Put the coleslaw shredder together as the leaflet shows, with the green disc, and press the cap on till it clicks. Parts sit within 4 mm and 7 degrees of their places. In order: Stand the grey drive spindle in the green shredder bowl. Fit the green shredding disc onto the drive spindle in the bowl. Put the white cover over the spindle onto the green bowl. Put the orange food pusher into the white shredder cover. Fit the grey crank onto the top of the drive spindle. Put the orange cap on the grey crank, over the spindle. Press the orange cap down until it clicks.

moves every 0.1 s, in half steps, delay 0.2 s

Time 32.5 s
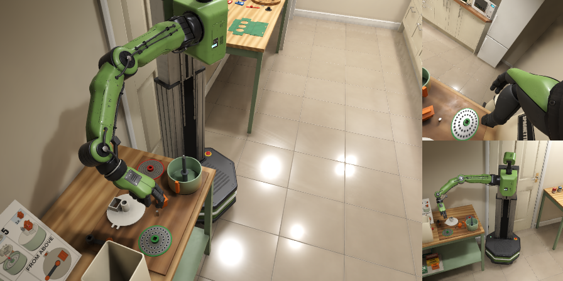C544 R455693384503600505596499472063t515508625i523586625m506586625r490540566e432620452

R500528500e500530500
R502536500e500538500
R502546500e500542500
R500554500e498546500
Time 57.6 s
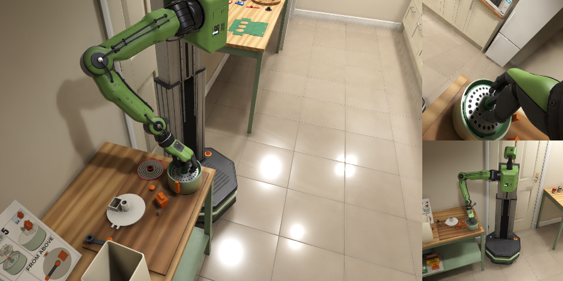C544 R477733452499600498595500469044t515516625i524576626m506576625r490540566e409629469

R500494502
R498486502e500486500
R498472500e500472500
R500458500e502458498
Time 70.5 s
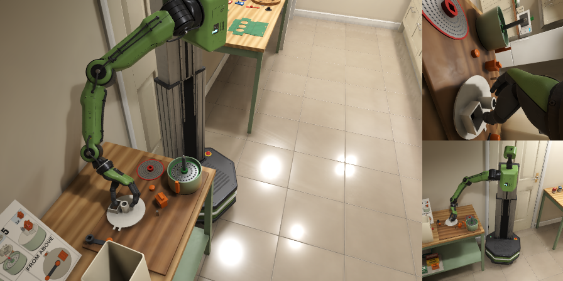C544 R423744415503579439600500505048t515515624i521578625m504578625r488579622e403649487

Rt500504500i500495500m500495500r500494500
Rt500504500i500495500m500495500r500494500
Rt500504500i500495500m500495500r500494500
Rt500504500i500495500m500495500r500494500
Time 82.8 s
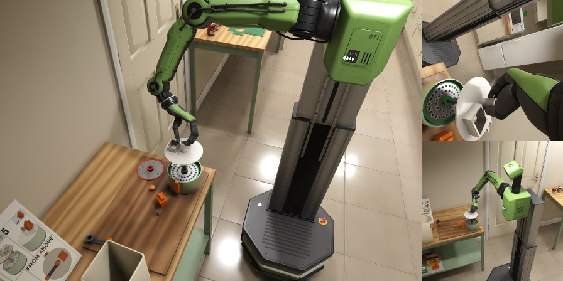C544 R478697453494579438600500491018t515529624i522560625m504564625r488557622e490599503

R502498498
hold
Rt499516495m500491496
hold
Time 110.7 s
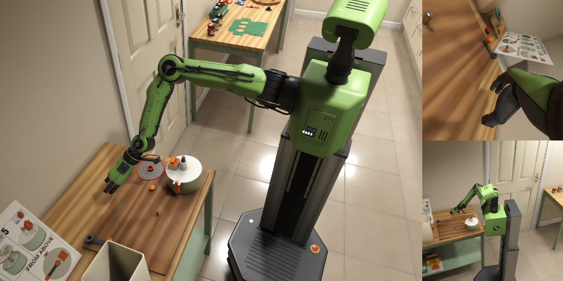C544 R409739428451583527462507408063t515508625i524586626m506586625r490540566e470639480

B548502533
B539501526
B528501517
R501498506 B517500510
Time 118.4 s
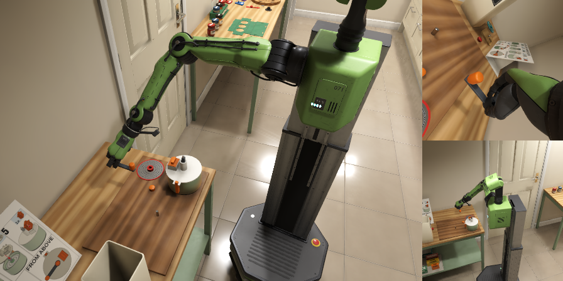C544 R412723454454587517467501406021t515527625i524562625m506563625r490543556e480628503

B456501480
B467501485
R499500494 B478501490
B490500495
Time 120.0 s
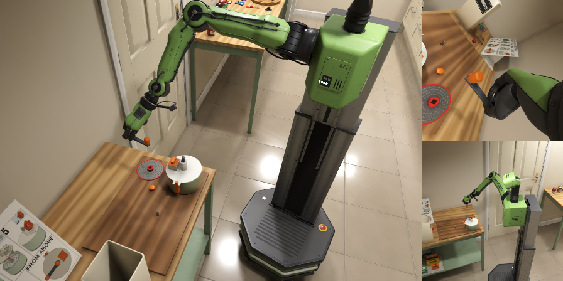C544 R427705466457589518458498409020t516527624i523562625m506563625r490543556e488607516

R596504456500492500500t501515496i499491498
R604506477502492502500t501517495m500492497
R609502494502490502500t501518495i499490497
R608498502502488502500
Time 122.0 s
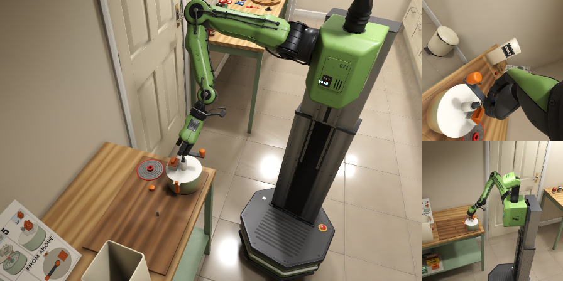C544 R477706451461592507478499402021t515527624i523562626m506563625r490543556e489608520

hold
hold
R500504500
R500516500e501520506
R500530500e501536506
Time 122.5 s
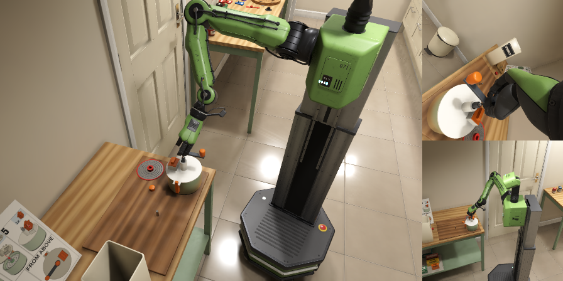C544 R477707451461592507478499402021t515527624i523562626m506563625r490543556e489608520

R500536498e500540502
R502532498500500500500e500532498
R502516498
hold
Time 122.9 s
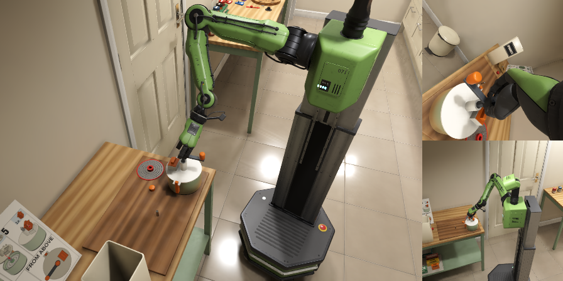C544 R477712451461592507478499402021t515527624i523562626m506563625r490543556e489614521

hold
hold
hold
R500502500
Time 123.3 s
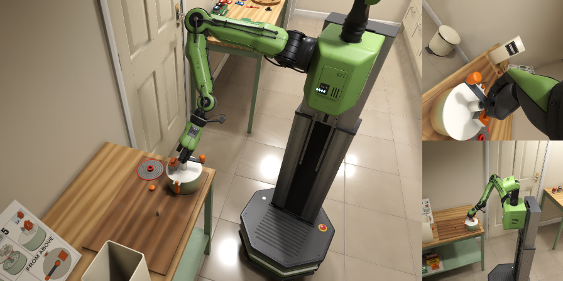C544 R477714451461592507478499402021t515527624i523562626m506563625r490543556e489616520

R500508500e501512504
R502520500e500524502
R502526500e500528500
R500520498e500520498
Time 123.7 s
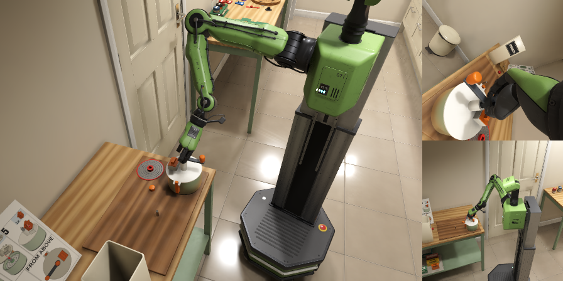C544 R477715451461592507479499402021t515527624i523562626m506563625r490543556e489617521

R500508498
hold
Rt502516495i499492497m500493497
hold
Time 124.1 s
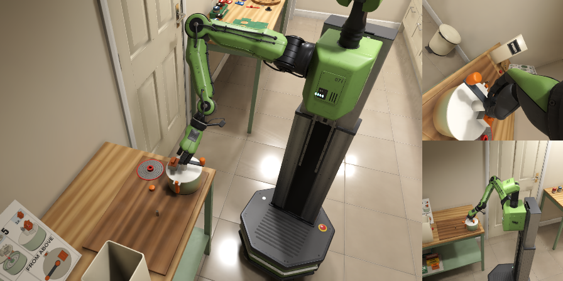C544 R477719450461592507478499402020t515527624i523562626m506563625r490543556e489620520

hold
Rt501509498i499495499m500496499
Rt500501500i500499500m500499500
Rt500499500i500502500m500502500
Rt500498500i500503500m500503500
Rt500497500i500504500m500504500
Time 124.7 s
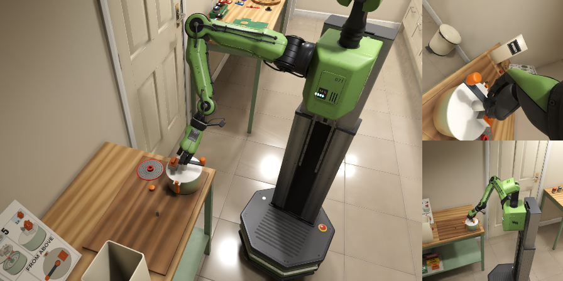C544 R477719451461592507478499402022t514525624i524562626m506563625r490543556e489620520

Rt500494500i500509500m500507500r500499502
Rt501492500i500512500m500511500r500499505
Rt501495500r500497506
Rm500505500r500498506
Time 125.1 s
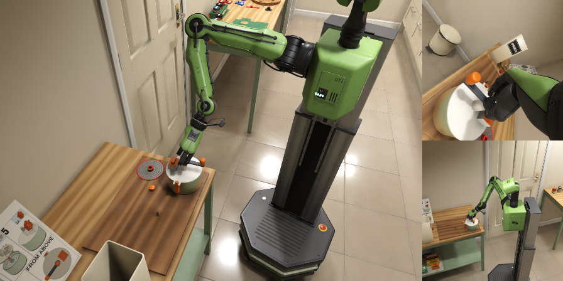C544 R477719451461592507478499402033t514521624i524569626m506569625r490542557e489620521

Rr500499505
Rr500500504
hold
hold
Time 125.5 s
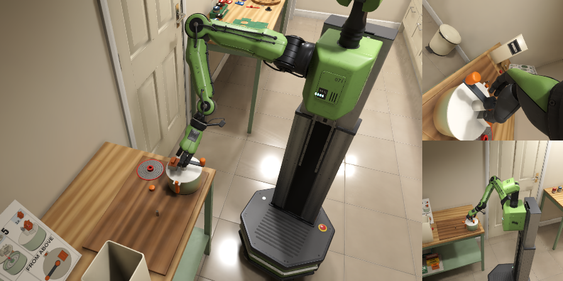C544 R477719451461592507478499402044t515517624i524576626m507576625r490540564e489620521

hold
R500498500
R500486500e500488502
R500470500e500472502
R500454500e501462504
R502446502e501458506
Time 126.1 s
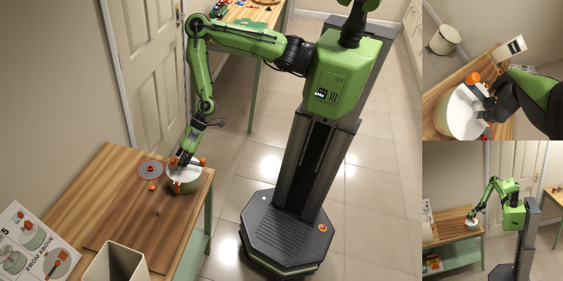C544 R477718450461592507478498402044t515517624i524576626m507576625r490540566e489619521

R502444502e501456504
R498446502e500456502
R498450502e500456502
R498450502e500456502
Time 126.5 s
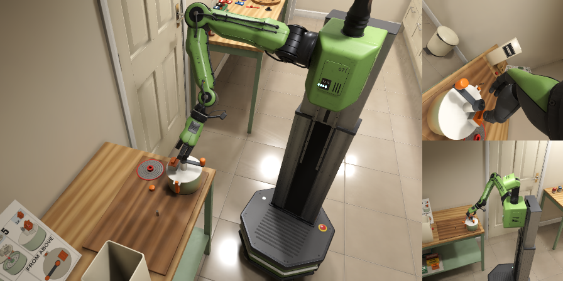C544 R478707450460591507478498402044t515517624i524576626m507576625r490540566e489610521

R499452504e500456500
R499458504e500456500
R500472502e500466498
hold
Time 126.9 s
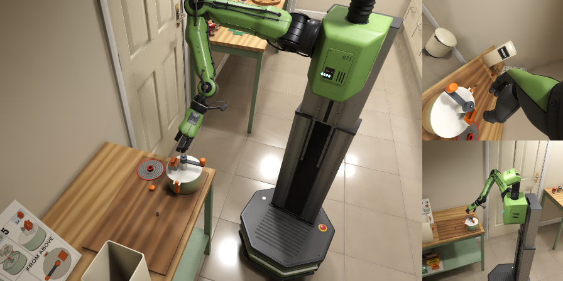C544 R477697450460591507478498402044t515517624i524576626m507576625r490540566e489600521

R500500500
hold
hold
hold
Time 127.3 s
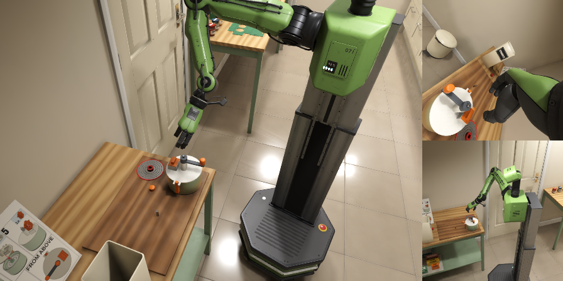C544 R477694451461592507478498402044t515517624i524576626m507576625r490540566e489596521

Ri500501500
Rt500495501i499507501m499493497
Rt500485501i496517501m498476482
Rt500476500i494521500m499471466
Rt500476498i494519498m501477456
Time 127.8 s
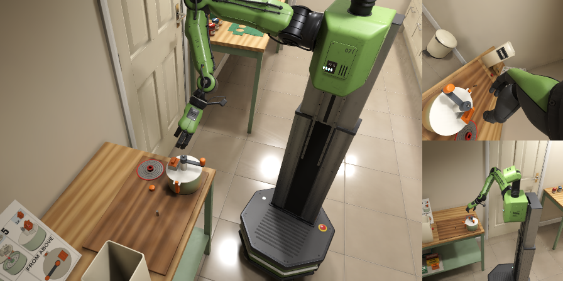C544 R477694451461592507478499402045t515516625i524578626m506575625r490540566e489596521

Ri495513497m501490471
Rm501497484
Rm500499494
Rm500500496
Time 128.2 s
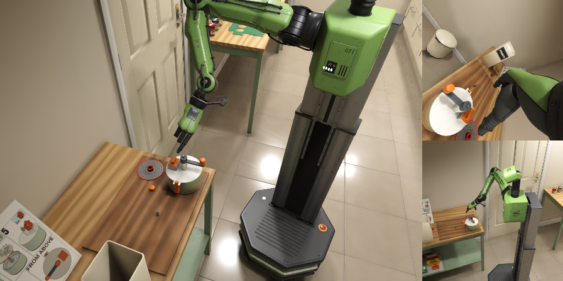C544 R477694451461592507478499402068t515490624i517603625m506544580r490540566e489596521

hold
B500500504
B500500511
B500500520
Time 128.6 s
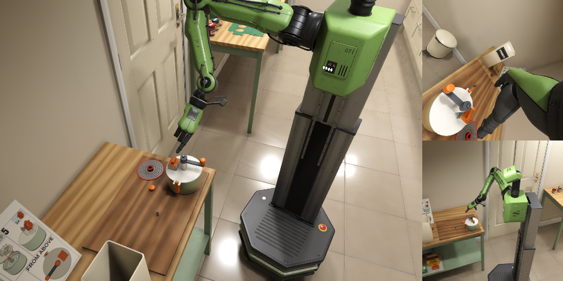C544 R477694451461592507478499402071t515488623i515604624m506543574r490540566e489596521

B500500528
B500500535
R502498498 B500500542
B500500549
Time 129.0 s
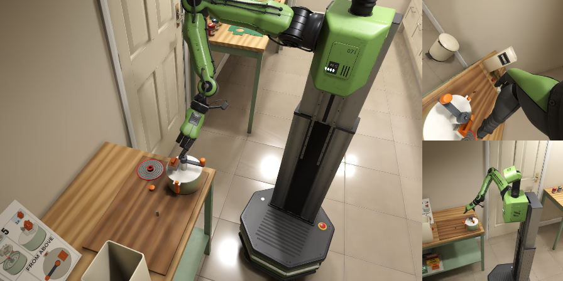C544 R480694442461592505485499401071t515488623i515604624m506544574r490540566e488596514

B500500555
B500500560
B500500565
B500500570
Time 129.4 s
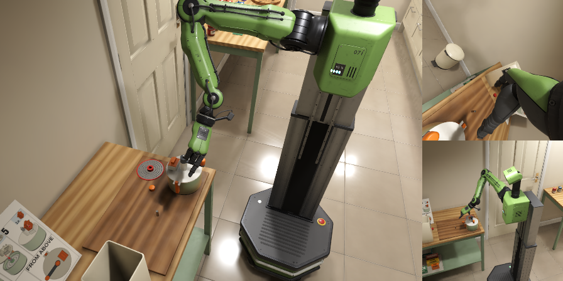C544 R489694422460592499500498400071t515488623i515604624m506544574r490540566e485595495

B500500574
B500500577
R502498498 B500500580
B500500583
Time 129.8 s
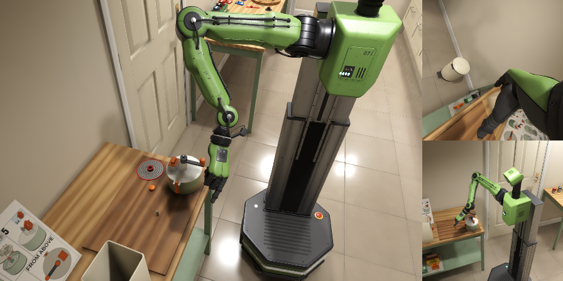C544 R506694396462592490521499402071t515488623i515604624m506544574r490540566e486595468

R502500500 B500500584
B500500584
B500500585
B500500584
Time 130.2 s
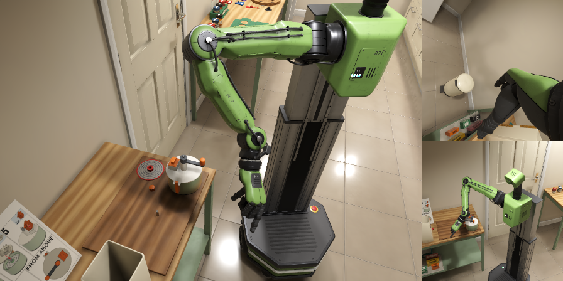C544 R531694372465592481545499411071t515488623i515604624m506544574r490540566e495595437

B500500582
B500500579
B500500576
B500500572
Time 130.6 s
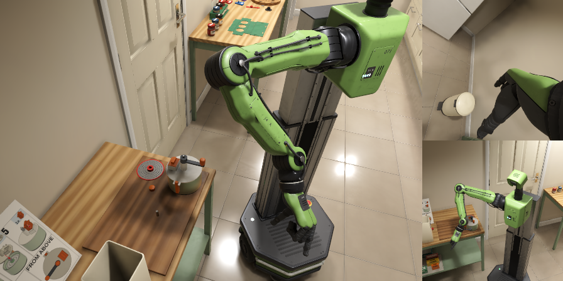C544 R563694355471592473565499424071t515488623i515604624m506544574r490540566e512595408

B500500568
B500500564
B500500558
B500500552
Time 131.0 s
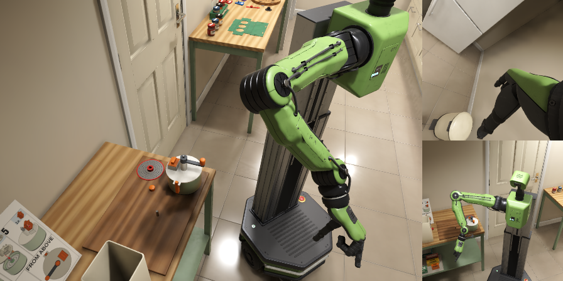C544 R592694346477592468580499440071t515488623i515604624m506544574r490540566e532595388

B500500545
R498500500 B500500538
B500500531
B500500525
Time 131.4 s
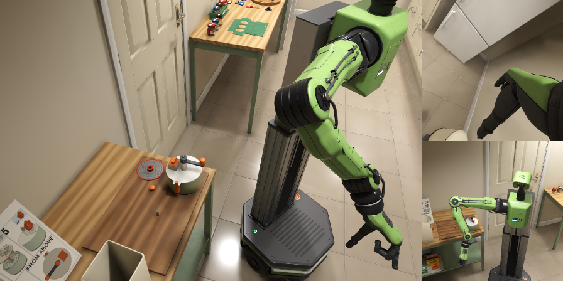C544 R614694345482592465588499453071t515488623i515604624m506544574r490540566e549595376

B500500517
R498500500 B500500509
B498500502
B493500499
